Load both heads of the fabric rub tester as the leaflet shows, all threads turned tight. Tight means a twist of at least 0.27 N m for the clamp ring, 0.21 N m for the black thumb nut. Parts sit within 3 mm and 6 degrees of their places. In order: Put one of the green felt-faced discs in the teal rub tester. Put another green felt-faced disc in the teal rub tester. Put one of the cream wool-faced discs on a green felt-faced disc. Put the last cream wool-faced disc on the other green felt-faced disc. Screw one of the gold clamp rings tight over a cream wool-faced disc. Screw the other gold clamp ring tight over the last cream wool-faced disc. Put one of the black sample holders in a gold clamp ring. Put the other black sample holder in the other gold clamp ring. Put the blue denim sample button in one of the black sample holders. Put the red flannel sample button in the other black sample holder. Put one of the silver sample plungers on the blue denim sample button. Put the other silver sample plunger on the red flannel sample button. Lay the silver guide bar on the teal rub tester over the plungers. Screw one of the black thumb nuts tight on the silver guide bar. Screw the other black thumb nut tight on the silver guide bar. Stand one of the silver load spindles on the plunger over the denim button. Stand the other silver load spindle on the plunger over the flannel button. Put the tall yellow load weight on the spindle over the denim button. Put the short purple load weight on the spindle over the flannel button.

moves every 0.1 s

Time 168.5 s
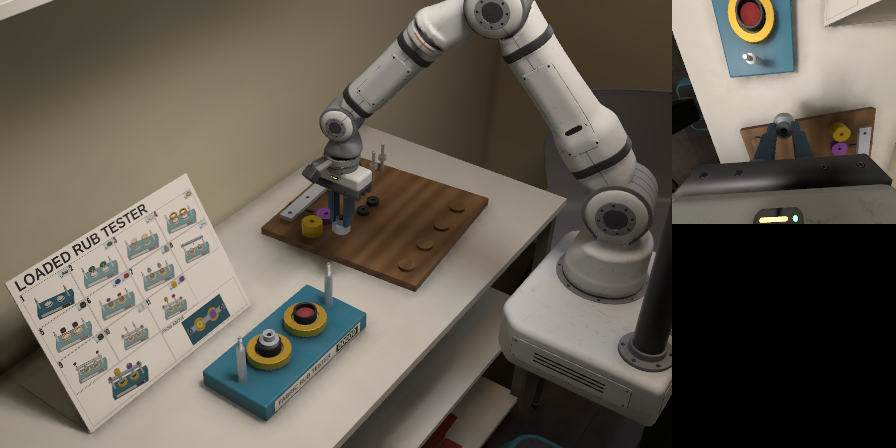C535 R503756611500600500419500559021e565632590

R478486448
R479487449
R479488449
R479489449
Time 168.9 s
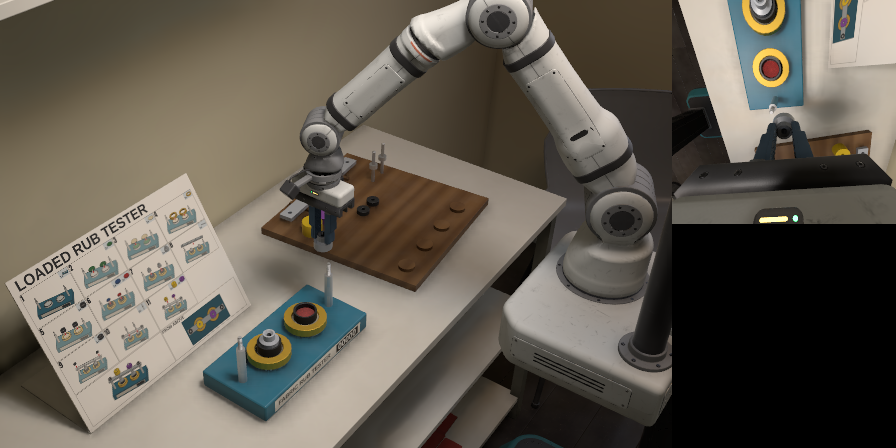C535 R495751590500600500419500558021e564631579

R479498449
R481511453
R487530467
R493541483
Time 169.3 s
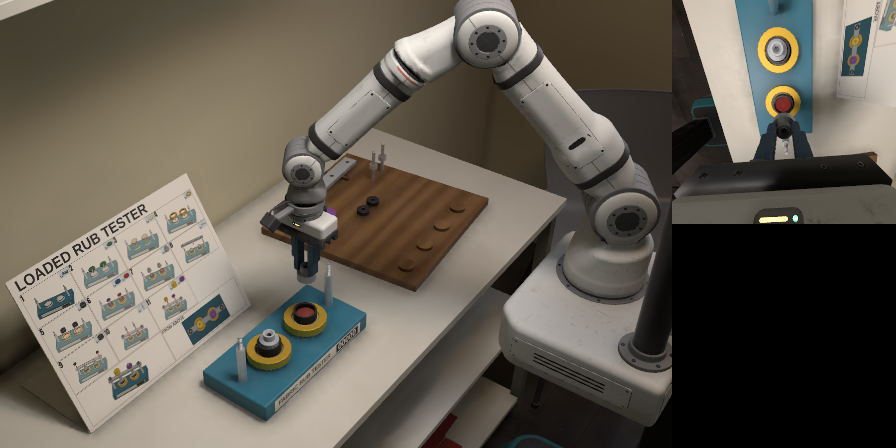C535 R488758573501600500419500558021e557635571

R498540494
R500530499
R501515500
hold
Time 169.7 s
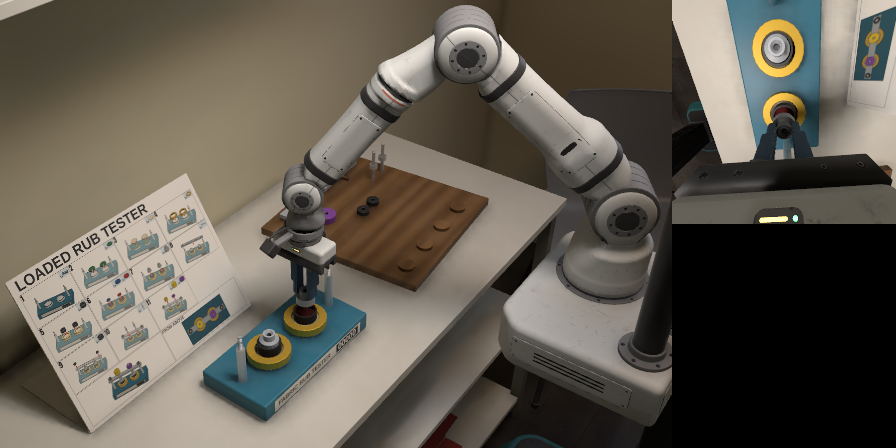C535 R488768573500600500419500559021e551642571

R500500500
hold
hold
hold
R500508500
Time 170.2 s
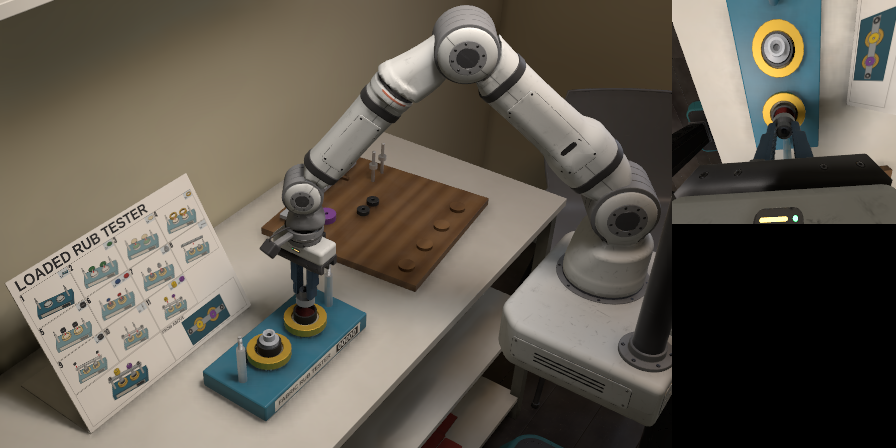C535 R488768573500600500419500559021e551642571

R499517499
R499518499
R499512500
R501506500
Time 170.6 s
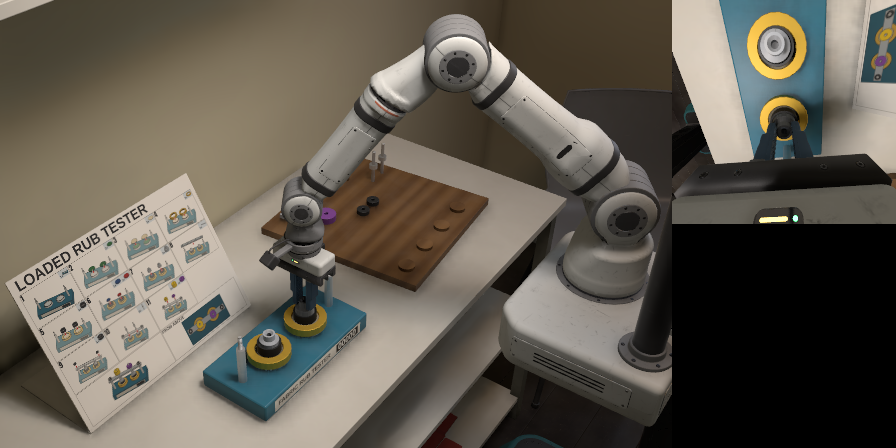C535 R488775572500600500419500559021e547645571

R501504500
R500503499
hold
R500500500
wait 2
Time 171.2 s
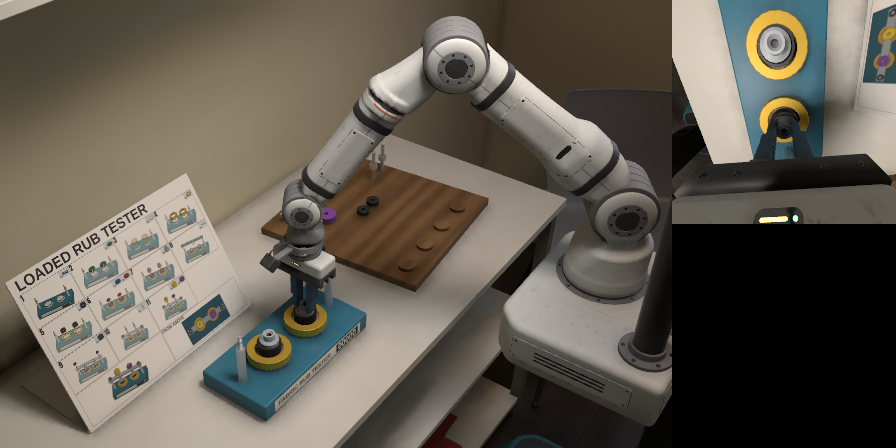C535 R488776572500600500419500559021e547646571

R500500500500500500510
hold
hold
hold
hold
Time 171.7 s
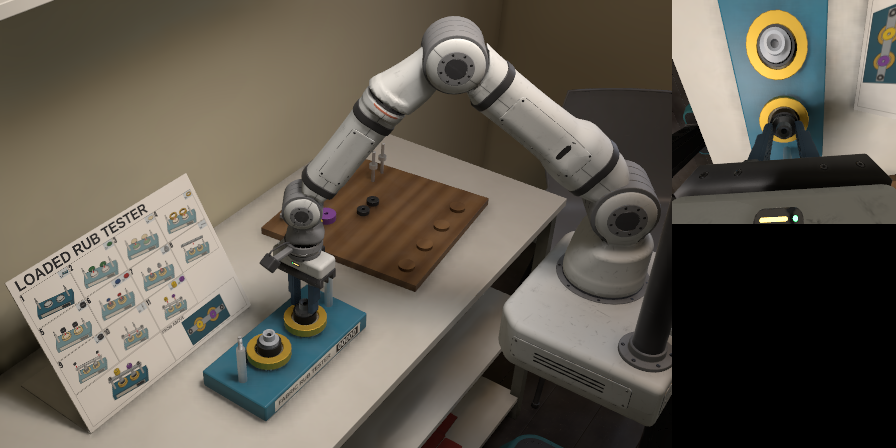C535 R488776572500600500419500559031e547646571

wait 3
R500492500
R500482500500500500515
R501467501
R501458504
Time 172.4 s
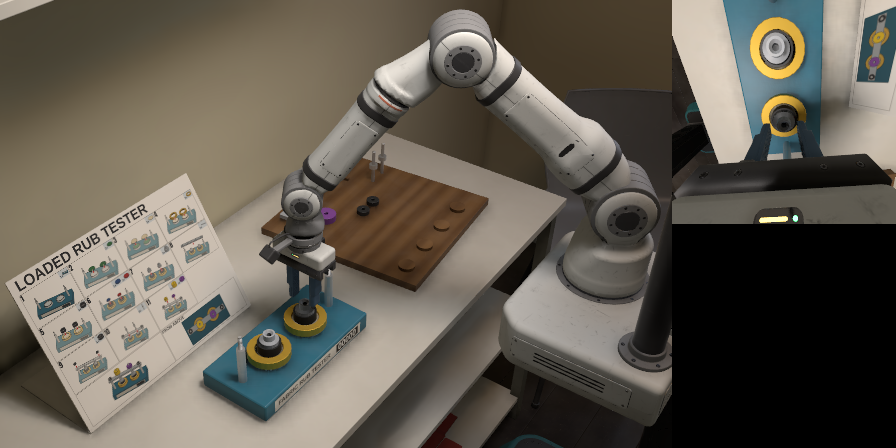C535 R488769572500600500419500558041e550642571

R501460518
R501471534500499500500
R501489548
R502503553500499500500
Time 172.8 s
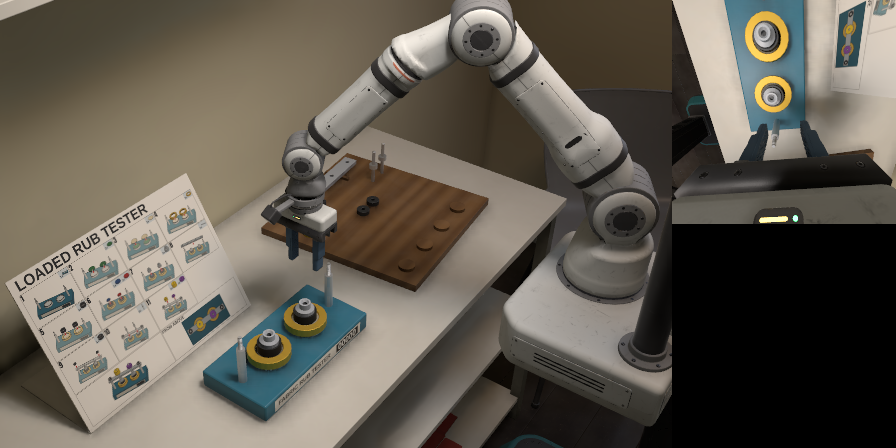C535 R488757584500600500418500558046e556637576

R502511555
R503512555501499500500
R503511555
R503511555500499500500
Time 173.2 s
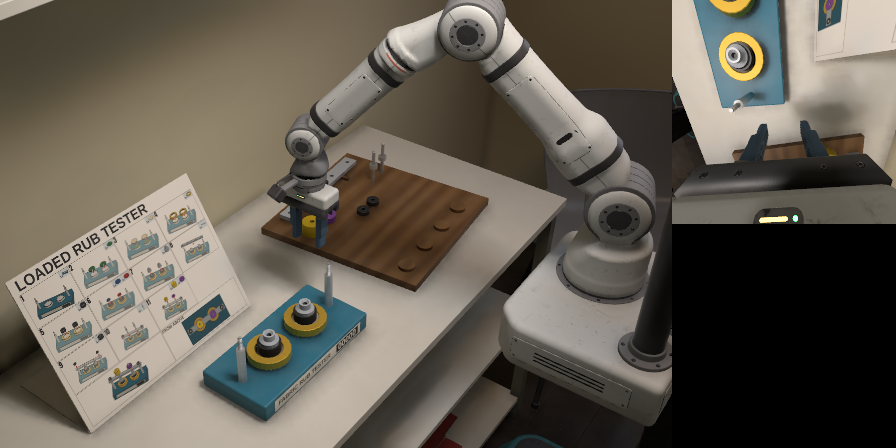C535 R489762607500600500418500557046e555640588

R503511555500499500500
R502511555
R502510555501499500500
R503511555501498500500
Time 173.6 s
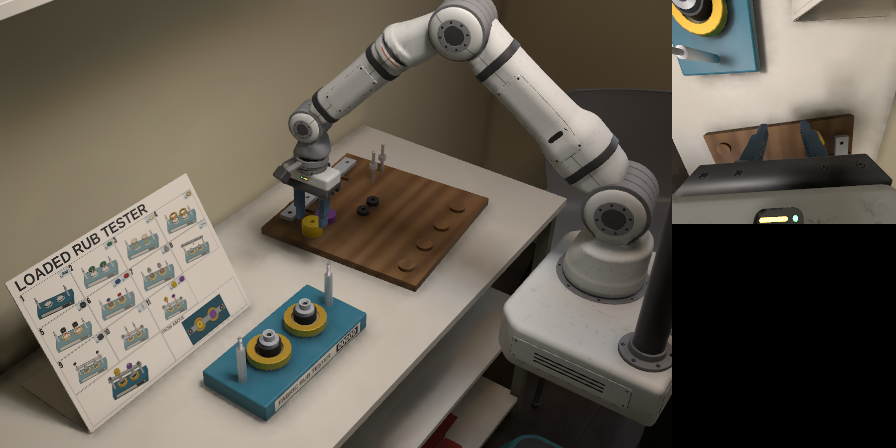C535 R489766630500600500417500556046e553647601

R503511555
R502511555
R502511555500499500500
R503511555
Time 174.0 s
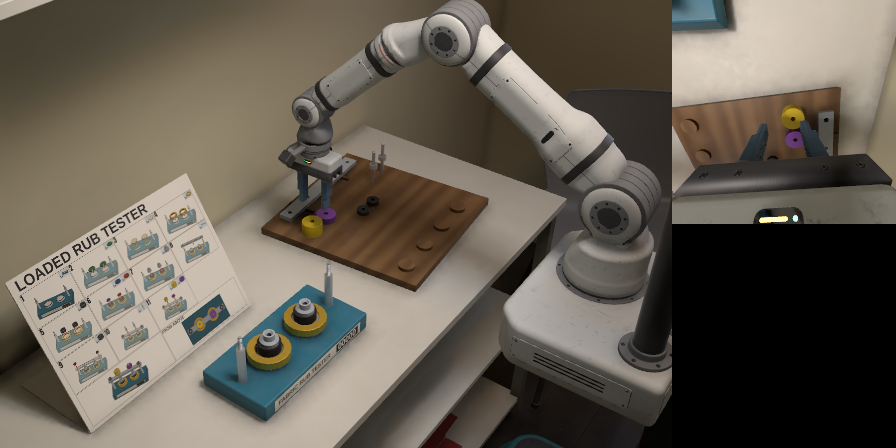C535 R490771653500600499416500554046e552656613

R503511555501499500500
R503511554501499500500
R502511554
R502511555500499500500
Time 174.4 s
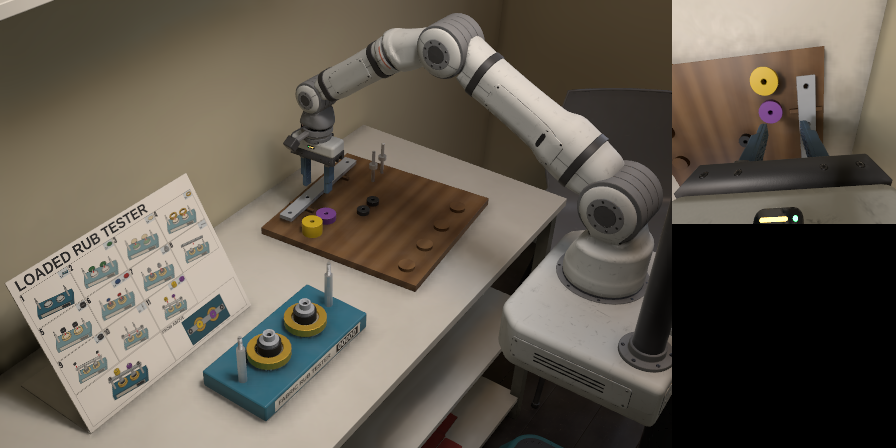C535 R491775675500600500415501553046e552668625

R503511553
R503512548501499501500
R502515532
R500518516
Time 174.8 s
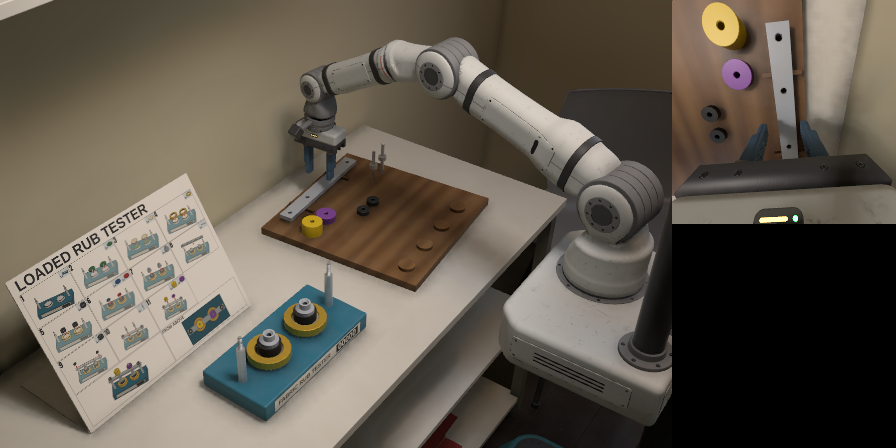C535 R492781694500600500414500552046e553684635

R499513504
R500505501
hold
hold
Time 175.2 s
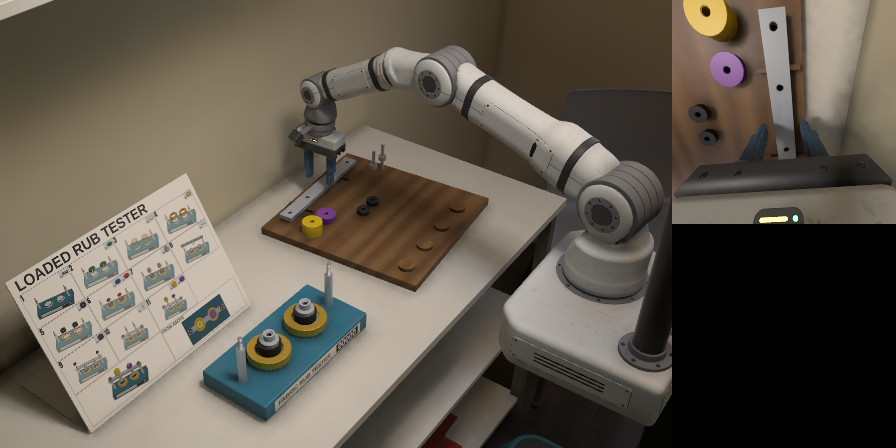C535 R492784695500600500414500552046e553687636

hold
R500508499
R500516498500499500500
R500518499
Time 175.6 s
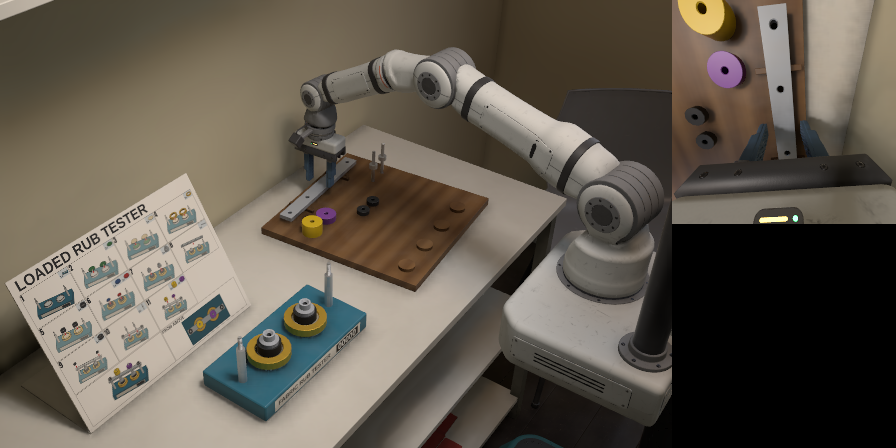C535 R492787695500600500414500551046e552689637

R500513500
R501507500
R501504500
hold
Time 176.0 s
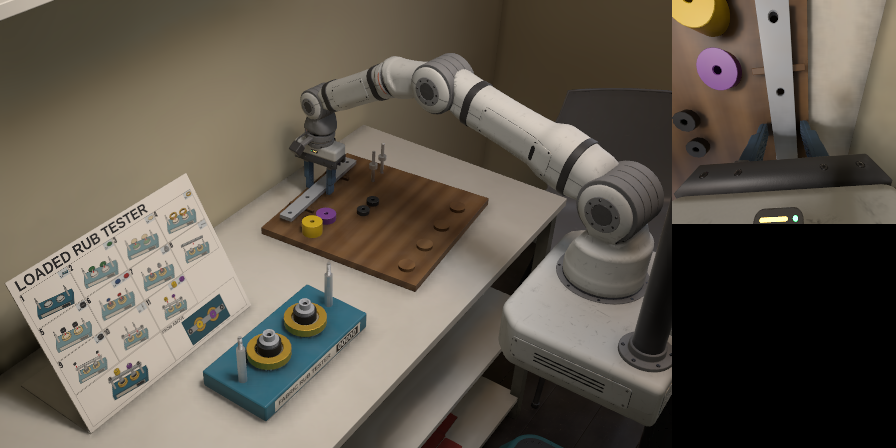C535 R492791695500600500414500551046e552692637

hold
R500500499500500500476
hold
hold
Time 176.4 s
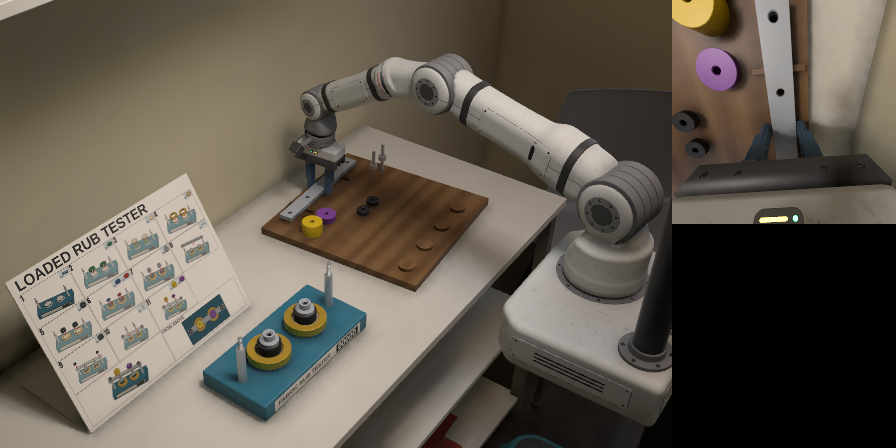C535 R492791695500600500414500551032e552692637

hold
hold
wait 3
R500491500
R500482498
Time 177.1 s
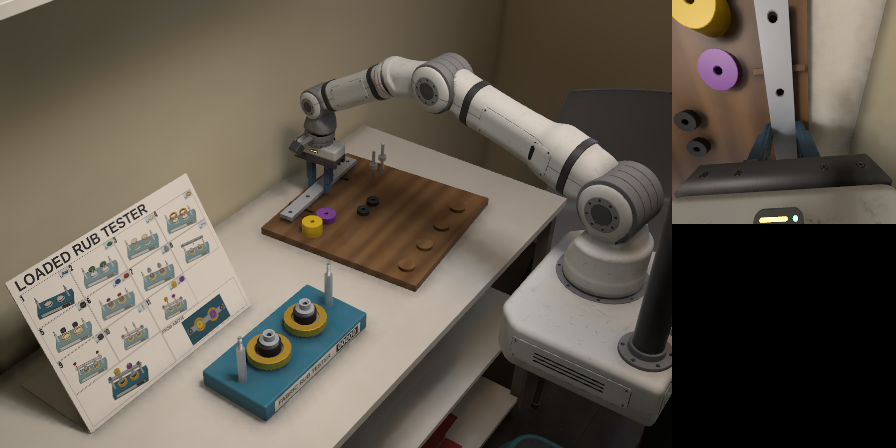C535 R492790695500600500414500551031e552691637

R499475485
R497474469500501500500
R495477455
R495482448
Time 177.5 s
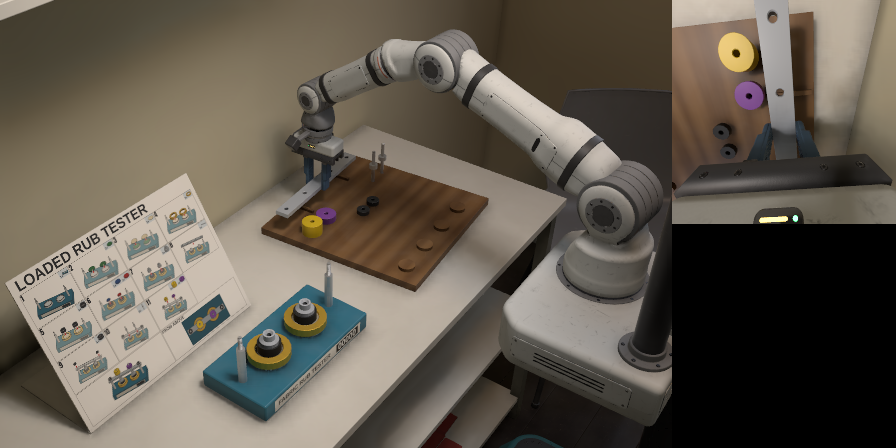C535 R490780681500600500414499552031e552677631

R495486445500501500500
R495486445
R495486445499501499500
R495486445499501499500
